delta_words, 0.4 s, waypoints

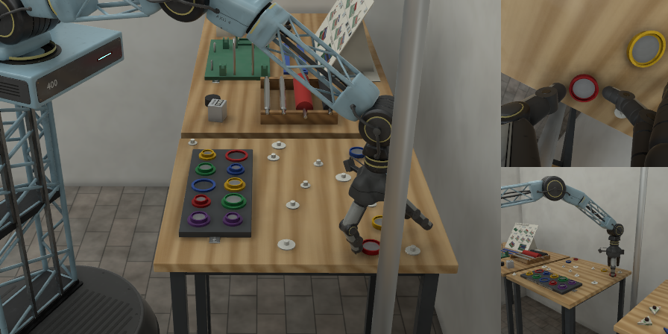R 257 903 1304, 0 100 0, 87 0 49, 53, tips 0 -39 176, 30 119 162, 0 37 178, -30 124 158. Camera 934, 0 49 87, 100 0 0

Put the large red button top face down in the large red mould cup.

R down 4 away 1 tipaway 0 close 16t500508500i500506494m500491500r500501500
